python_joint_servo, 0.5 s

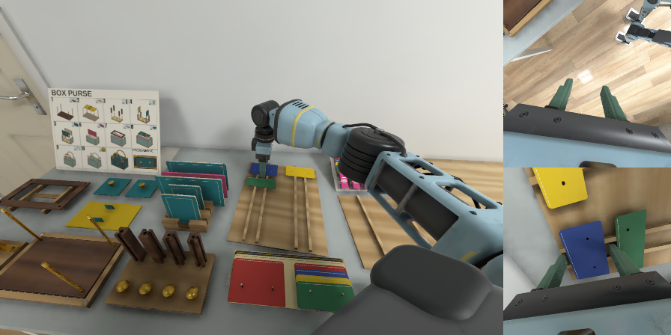R joints 112 33 -80 48 81 -89 -35, 670 -361 27, -1 -1 -100, -76 64 0, 77. L joints 126 79 -67 129 -71 110 -26, 355 359 212, 0 0 -100, -98 -18 0, 52. Torso joints 354. Base. Camera 207 -43 466, 68 -39 -62, -50 -87 0
right.servo_j([1.960, 0.573, -1.403, 0.834, 1.417, -1.558, -0.619])
right.gripper.move(0.077)
left.servo_j([2.193, 1.374, -1.174, 2.249, -1.239, 1.924, -0.446])
left.gripper.move(0.052)
torso.move(0.354)
base.move(0.000, 0.000, 0.000)

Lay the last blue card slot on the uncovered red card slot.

right.servo_j([1.958, 0.573, -1.403, 0.834, 1.415, -1.555, -0.625])
right.gripper.move(0.065)
